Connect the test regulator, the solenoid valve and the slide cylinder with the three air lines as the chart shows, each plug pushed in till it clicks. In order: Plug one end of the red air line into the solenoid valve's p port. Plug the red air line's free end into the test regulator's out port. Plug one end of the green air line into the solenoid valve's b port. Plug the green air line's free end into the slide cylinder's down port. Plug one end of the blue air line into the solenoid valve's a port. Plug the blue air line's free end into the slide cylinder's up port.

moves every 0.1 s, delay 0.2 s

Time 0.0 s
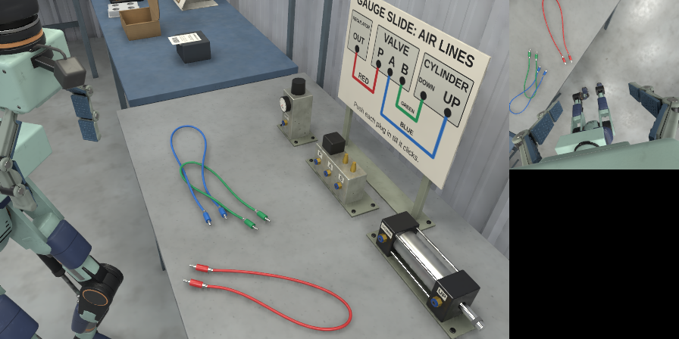C539 R434594364501600500474500403138e365512419

hold
B501498503
B504494512
B509489523
B513483534
B517478544
B520474553
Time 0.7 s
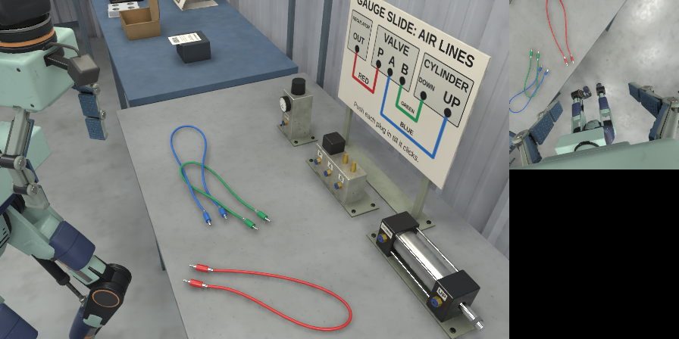C539 R439594365501600500480500402138e368512415

B523471560
B525469565
B527467569
B527466571
B527467570
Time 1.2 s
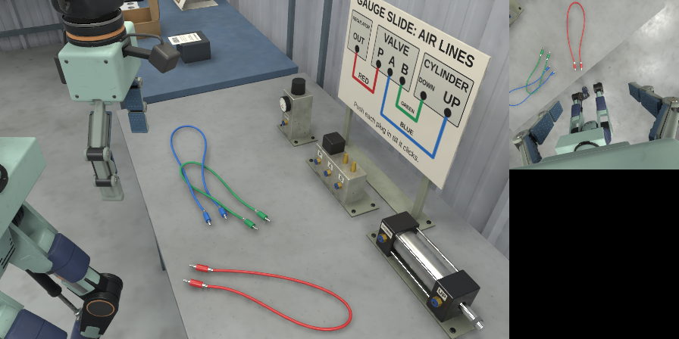C539 R460594371501600500504500400138e379512403

B526468568
B524470563
B522473557
B519477548
B515481540
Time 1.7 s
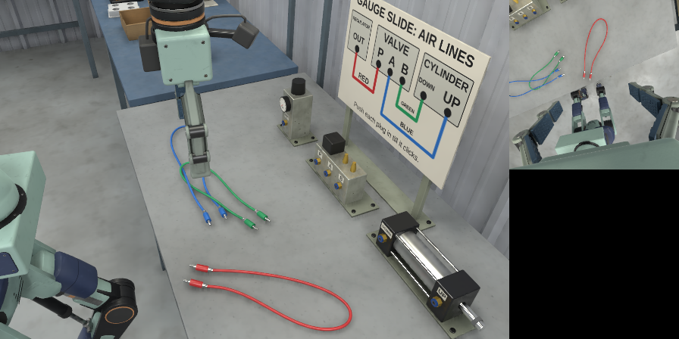C539 R480594381501600500528500404138e393512393

B511485530
B507491519
hold
hold
hold
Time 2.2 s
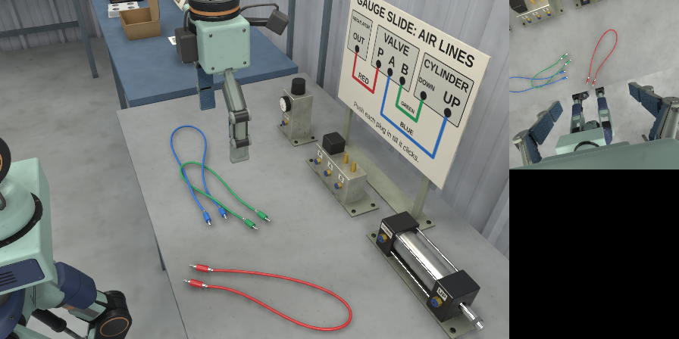C539 R487594387500600500538500407138e399512390

hold
hold
hold
R499505500500495499460
R498511501501490499460
R497515502501486499460
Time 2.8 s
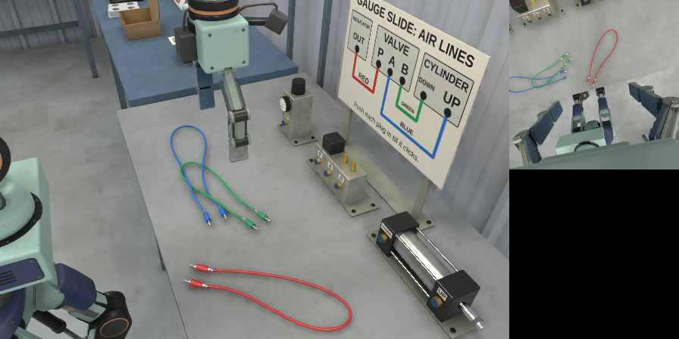C539 R486594387501600500538500408138e399512390

R498518502501483498460
R497520502501481498460
R496520502501481498460
R496520502502482498460
R496519502502482499470
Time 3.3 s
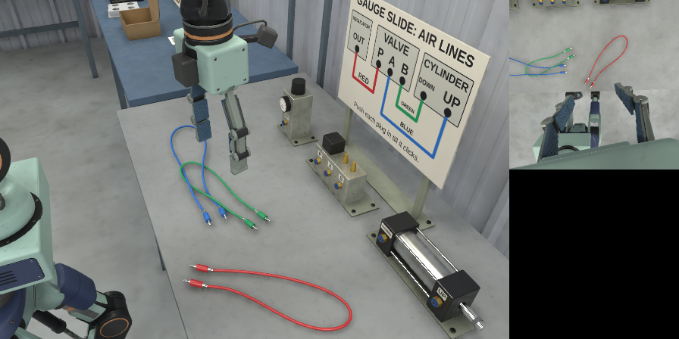C539 R485604388503600503565500424077e397512388

R497519502502481499500
R497520502502481498500
R497520502502482498500
R497519502502482499500
R497519502502482499500
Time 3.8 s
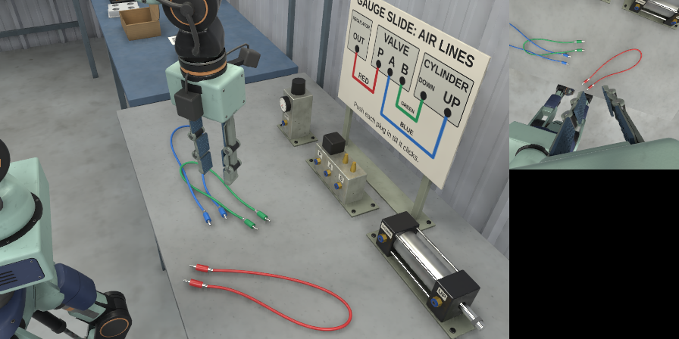C539 R483615389505600508587500451040e399512389

R496519502502482499500
R496519502502481500500
R497520502503481500500
R497520502503481500500
R496519502502482499500
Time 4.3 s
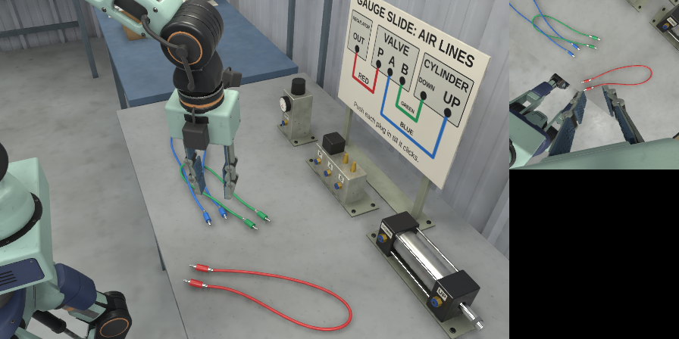C539 R481625391502599513599500485040e405514393

R496519502502482499500
R497520501502482500500e517506510
R497520502503481501500
R496520503502481501500
R496519501502482500500
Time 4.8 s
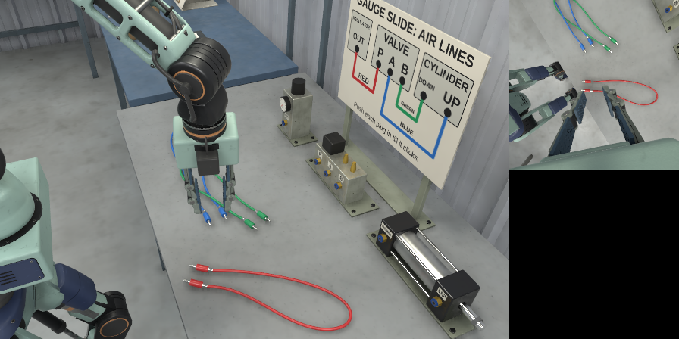C539 R479637392496598517598500520040e414517397

R496519501502481500500
R497519502502481501500
R497520502502481501500
R496520502502482501500
R496519502502482501500
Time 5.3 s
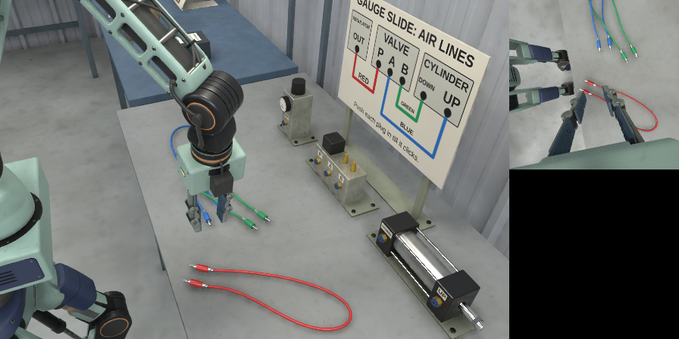C539 R477647393488598518584500554040e424521399

R497519502502482501500e518511506
R497520501502482502500e518511502
R496520501501481502500e517509493
R496520501501481502500e516508488
R496519502501482502500e515508487
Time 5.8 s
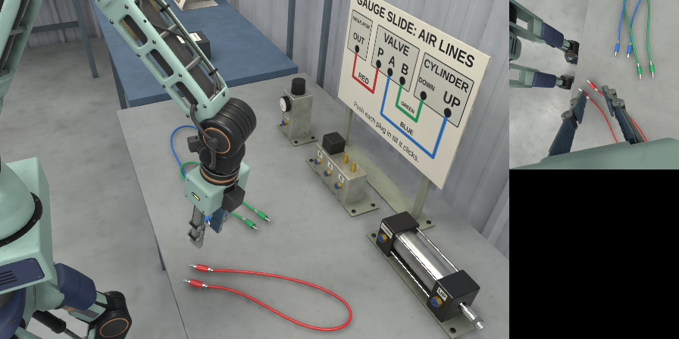C539 R475659394479596516560500580040e434527399

R497519502501482501500e515509488
R496518501501483502500e515509487
R497516501501484502500e514509486
R498513501501488501500e510507488
R498509501501492500500e506505492
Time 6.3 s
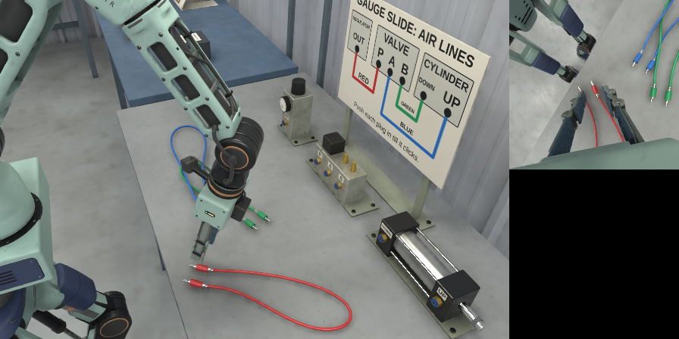C539 R473669395471595508529501596040e443532392

R499504501500496500500e503502496
R500501500
R500500500500500500500
hold
R500501500500500500487
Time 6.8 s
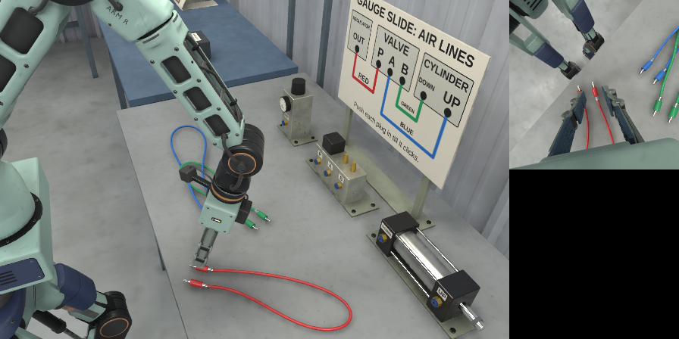C539 R473672395470595506519500598040e445534390

R499508500e505504495
R499516500e510509490
R499520499e513512489
R500520500501500500500e513512489
R500516500e510510491
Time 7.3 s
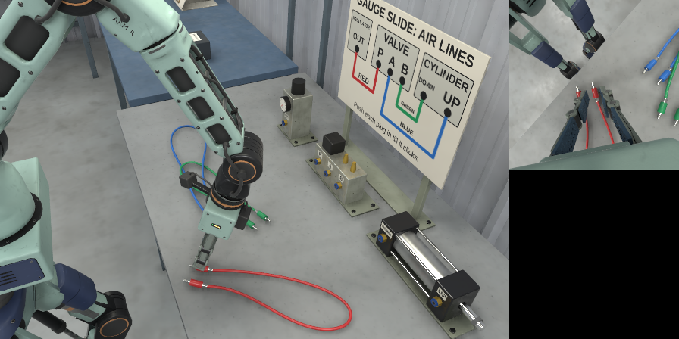C539 R473678395469595506519500598027e449537387

R500511500e507507493
R500505500e503503496
hold
hold
R500500500500500500473
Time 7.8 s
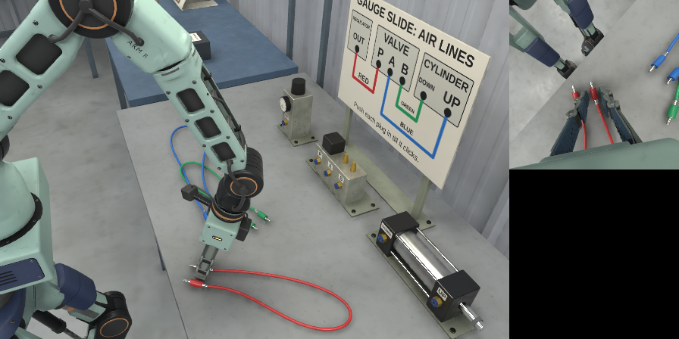C539 R473683395469595506519500598027e452541384

hold
hold
hold
hold
hold
hold
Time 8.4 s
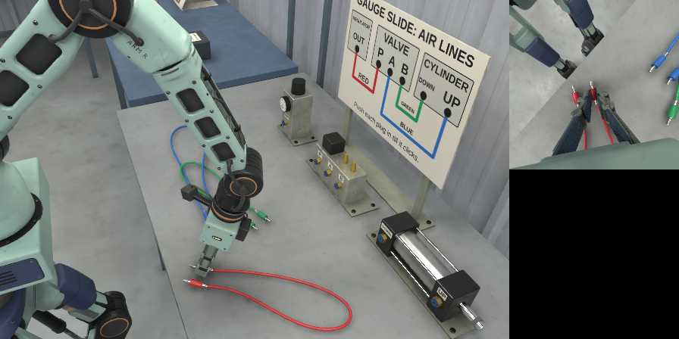C539 R473683395469595506519500598013e452541384

hold
R502490503500502500500e494494495
R503480506500506500500e489488490
R504476507500511499500e486486486
R505477508500516500500e486487488
R507478510500518500500
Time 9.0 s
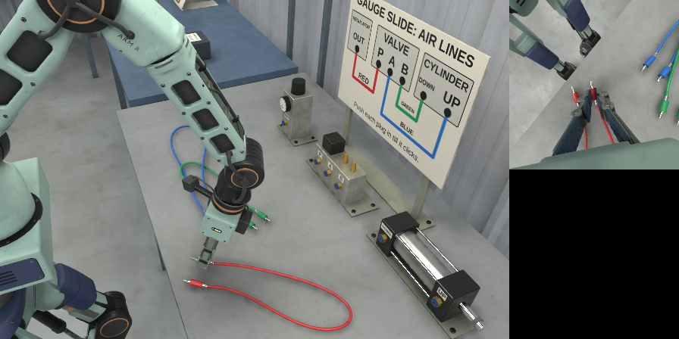C539 R474677397471595509528500596013e448536380

R508480512500518500500
R508482514500518500500
R510484515500519500500
R512487517500519500500
R512490519500518500500
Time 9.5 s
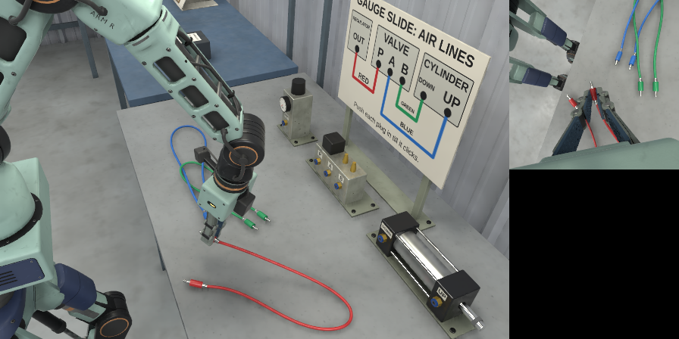C539 R478666404476595518559500580013e441531380

R513492520499518499500
R514494521499518499500
R514497521500518499500
R513500521500518500500
R513500521500519500500
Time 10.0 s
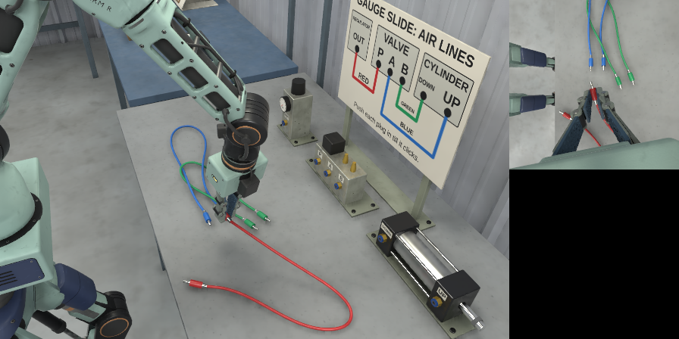C539 R485662415484596524583500555013e440529385

R514500521500519499500
R514500521499518499500
R513500521499518499500
R513500521500518499500
R514499520500518500500
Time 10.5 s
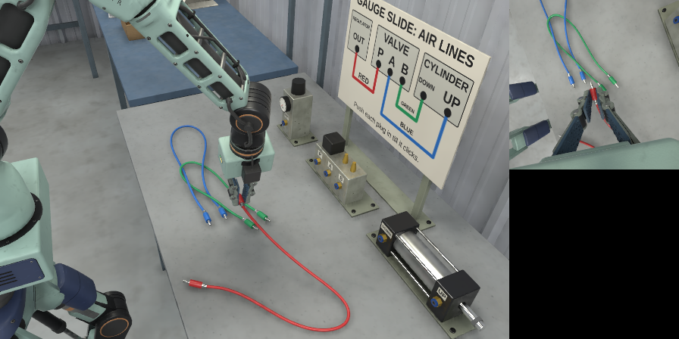C539 R493662427494596527597500523013e440530391

R514499521499519500500
R513500522499519500500
R513500521500518499500
R514500520500518499500
R514500521499518500500
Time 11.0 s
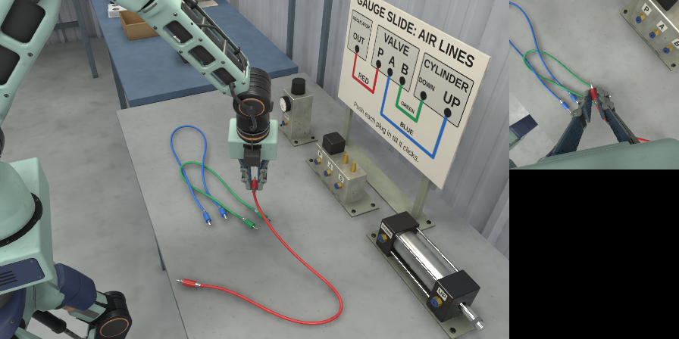C539 R500661438503596527599500488013e440532399

R514499521499518500500
R514500520499518499500
R514500520499519499500
R513500521500519500500
R513500521500519500500
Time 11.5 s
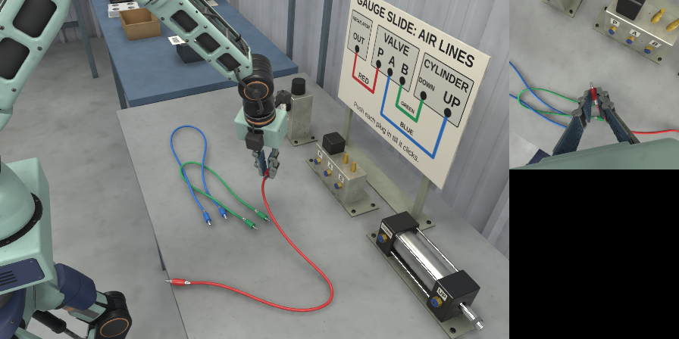C539 R508661450512596523589500454013e439534411

R514501520499518499500e494511529
R514502520499518499500e495513530
R515504520500518500500e497515528
R516506518500519500500e499518527
R515510517500519500500
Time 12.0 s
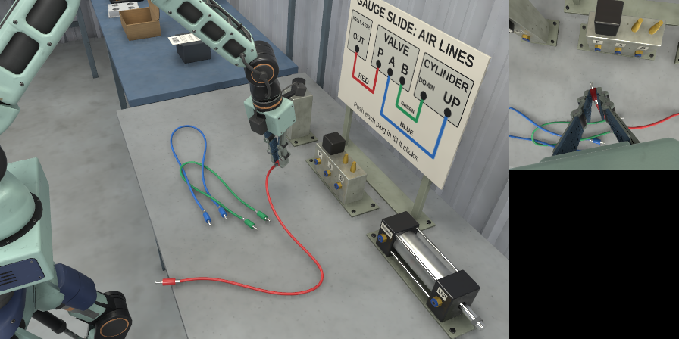C539 R516662461519597517567500426013e437541426

R514512515500518499500
R513513512500516499500
R512513508500513500500
R510513505500508500500
R508513504
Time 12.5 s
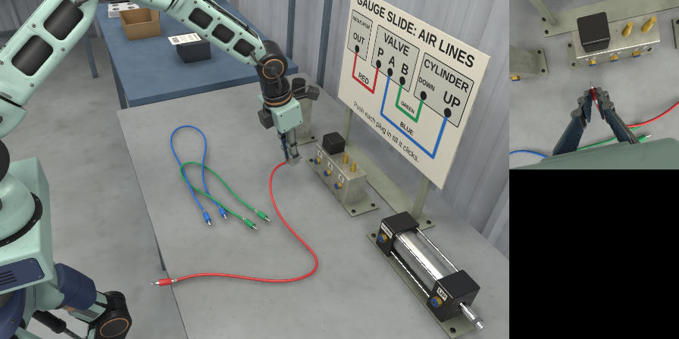C539 R523669469523597510541500409013e438553438

R505508502
hold
hold
hold
R503500497500501500500
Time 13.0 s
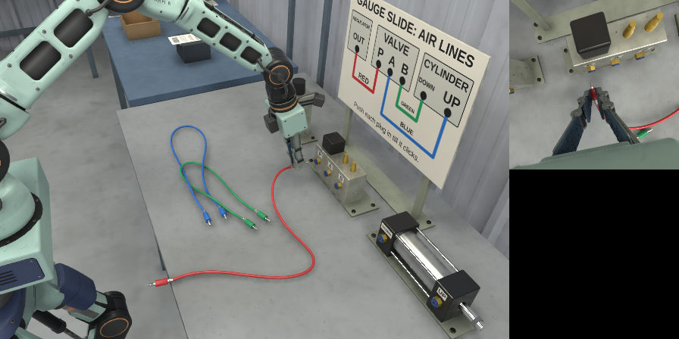C539 R526672470523597510539500408013e440557440

R506500495501502500500
R508500498
R509500502
R509500504
R508500503
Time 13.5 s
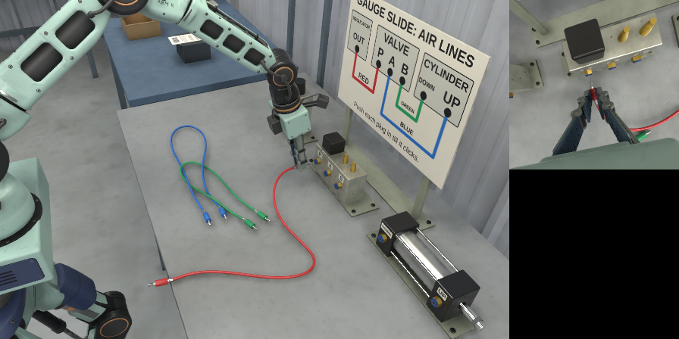C539 R529672469523597510537501407013e442558439

R507500502
R507500503500500499500
R507500503
R509500504
R510500505
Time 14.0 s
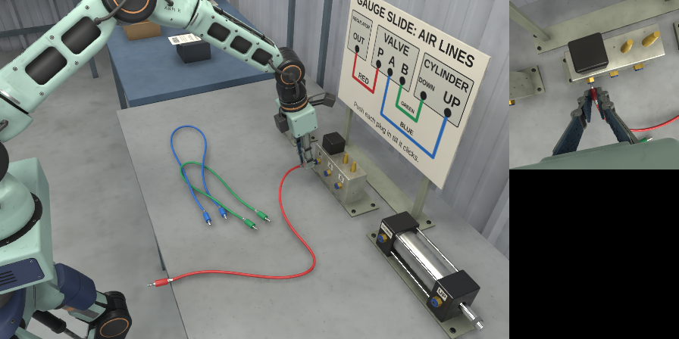C539 R532672470523597510537501407013e444561439

R511500505
R511500505
hold
R503500502
R499500500
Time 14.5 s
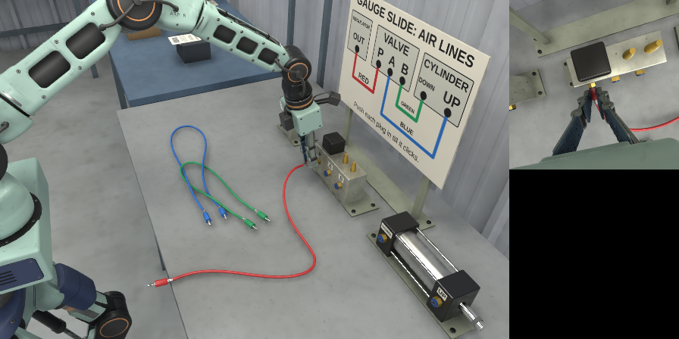C539 R534672471522597509537501407013e446564439

R497500499
R496499498
R495499498
hold
hold
